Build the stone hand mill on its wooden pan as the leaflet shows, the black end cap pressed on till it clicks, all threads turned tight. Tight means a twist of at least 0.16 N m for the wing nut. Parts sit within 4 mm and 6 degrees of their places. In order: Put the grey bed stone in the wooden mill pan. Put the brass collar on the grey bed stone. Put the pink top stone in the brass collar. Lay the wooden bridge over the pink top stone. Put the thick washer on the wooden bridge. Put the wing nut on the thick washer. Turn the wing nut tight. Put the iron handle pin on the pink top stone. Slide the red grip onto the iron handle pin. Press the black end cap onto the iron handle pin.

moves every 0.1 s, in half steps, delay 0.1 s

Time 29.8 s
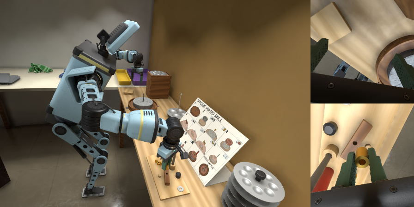C527 R528648385500600499433499426021e452587382 L470631612500600500574500433110e414586664

R470474626
R470476626e516486507
R470480626e525482512 Le498494502
R470482626e535484516
R470484626e543486525
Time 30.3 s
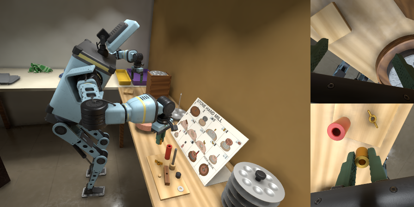C527 R521640419500600500433500426021e453585383 L470631612500600500574500433110e414585664

R473482625e552478531
R470486626e558472538
R470486626
R471486624
R473488625
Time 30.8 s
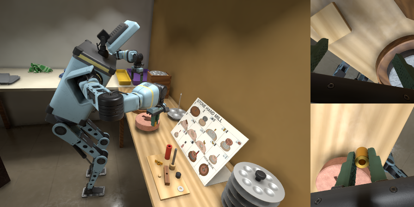C527 R514636452500600500433500426021e467579391 L470632612500600500574500433110e414586664

R472488627e574472577
R473490625e571468588
R473488625e566470596
R473490623e560472604
R473490625
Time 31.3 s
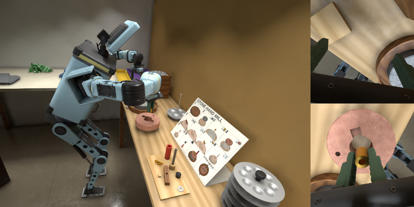C527 R507633487500600500433500426021e487571413 L470632612500600500574500433110e414586664

R473492625
R473492625
R473490625e527486620
R473492625e517484625
R473492625e507488625
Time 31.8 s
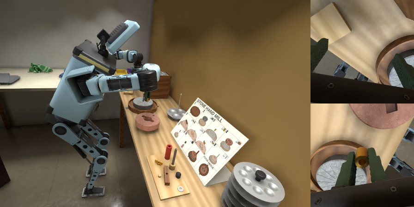C527 R500631521500600500433500426021e498567444 L470632612500600500574500433110e414586664

R473492623
R475494613
R481496587
R486498559
R494498530
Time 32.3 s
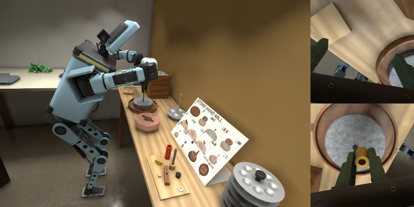C527 R493629551500600500433500426021e498566475 L470632612500600500574500433110e414586664

hold
hold
hold
hold
hold
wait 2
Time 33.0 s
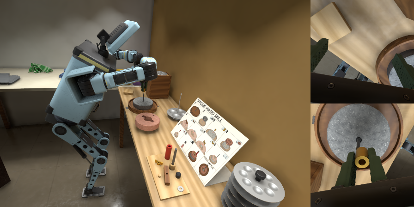C527 R492629555500600501433501426021e497566478 L470632612500600500574500433110e414586664

hold
R500506506
R499514514
R501516518
R501516516
R499518510
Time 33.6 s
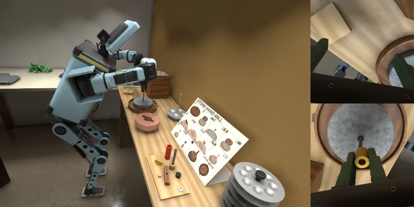C527 R493632558500600500433500426021e497568481 L470632612500600500574500433110e414586664

R500524504
R500536500
R500552498
R500564500e504528506
R500568500e504532506
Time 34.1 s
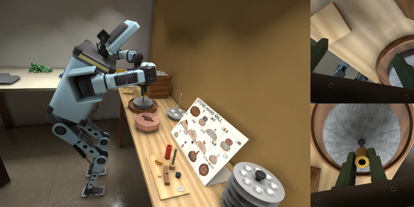C527 R493642558500600500433500426021e498573482 L470631612500600500574500433110e414586664

R500554500e502524508
R498536500e502518504
R500514500
hold
hold
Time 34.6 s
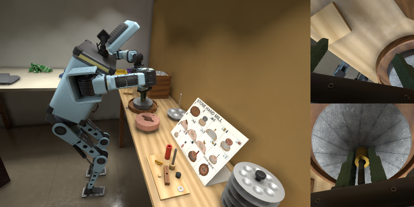C527 R493652558500600500433501426021e498578484 L470632612500600500574500433110e414586664

R500500500
R500500500500500500510
hold
hold
hold
R500496500
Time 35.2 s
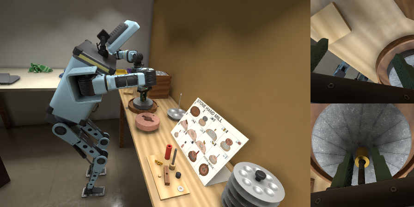C527 R493652558500600500433501426031e498578484 L470632612500600500574500433110e414586664

R500476500
R500450500
R500418500
R500398494
R504398464
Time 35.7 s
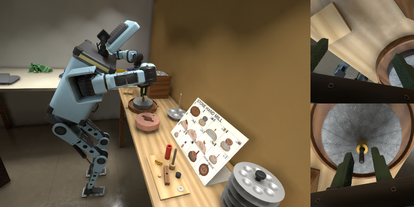C527 R493639558500600501433501426031e498573483 L470632612500600500574500433110e414586664

R506414430498498500500
R508448398e506462402
R507482380500498502540e507482380
R506506372500498502540e504500374
R506518372498498500540e495508376
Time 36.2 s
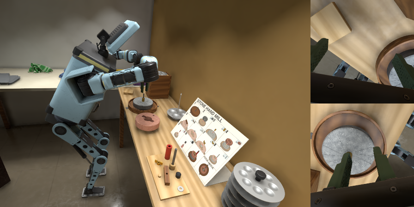C527 R494624535500600501434501425045e498562462 L470631612500600500574500433110e414586664

R508526372e487518375
R508530374e478522372
R508536374e467526374
R505538376498498502500
R507538382
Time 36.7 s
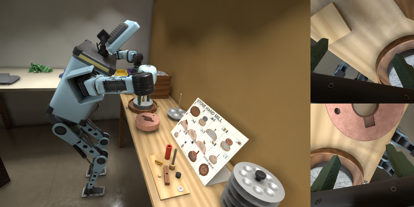C527 R496631501501600500434501425078e494567428 L470631612500600500574500433110e414586664

R507536390
R505528414
R501520442500498500500
R502510474e481502479
hold
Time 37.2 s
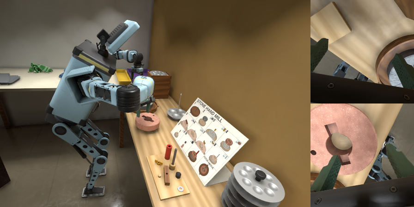C527 R496639478500600500436500423078e481576404 L470631612500600500574500433110e414586664

hold
R500500500
R500504498
R500520498
R500538498
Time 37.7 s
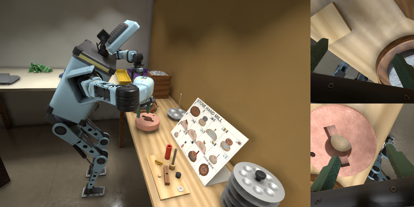C527 R497640477500600500436500423078e480576403 L470631612500600500574500433110e414586664

R498554498
R498564498
R498566498
R500558500
R500544502e508512506
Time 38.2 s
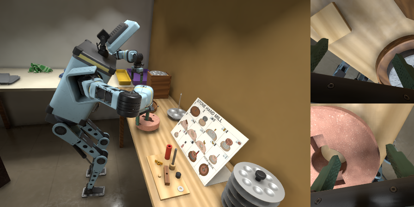C527 R496655477500600500436500423078e481582403 L470631612500600500574500433110e414586664

R500530500
R500514500
R500504500
hold
R500500500500500500460
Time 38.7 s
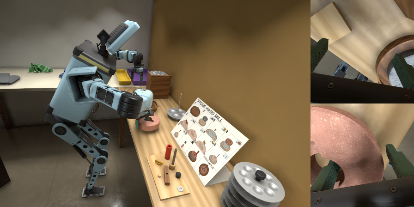C527 R496661477500600500436500423078e482585404 L470631612500600500574500433110e414586664

R500500500500500500460
R500500500500500500460
R500500502500500500460
R500498502500500500490
R500482500500500500490
R500466500500500500490
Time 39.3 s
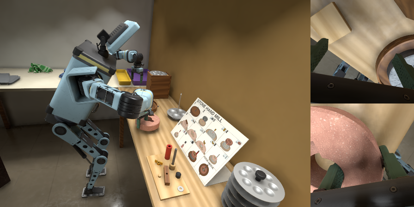C527 R496661477500600499436500423057e483585404 L470631612500600500574500433110e414586664

R502452502
R506446506
R504446506
R502464504
hold
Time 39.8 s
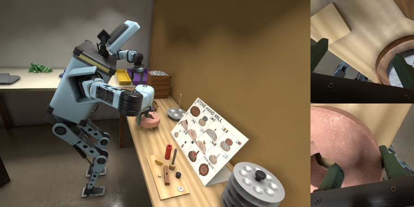C527 R496653476497600497436496424057e482581405 L470631612500600500574500433110e414586664

hold
hold
R500486502508500492500
R500478508510504493500
R497462518508510492500
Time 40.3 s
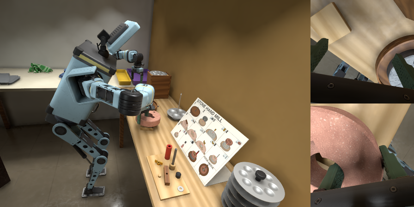C527 R496652477498600497436497423057e482581404 L470632612500600500574500433110e414586664

R494448540506516492500
R486440563506520494500e533468548
R483438581504520494500e542462569 Le502502502
R481442591506518494500e541460581 Le502506502
R479450591506516494500e537466584 Le500506502
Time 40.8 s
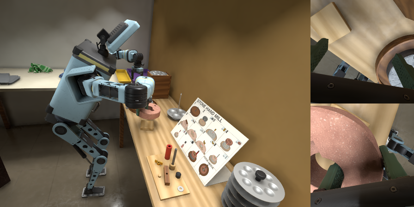C527 R494642489499600498424498435057e489575414 L470631612500600500574500433110e414585664

R480448593506514492500
R478456593506514494500e525470592
R478458595506514494500e518470595
R480458597506514492500e510464597
R480458597506514492500e504466596
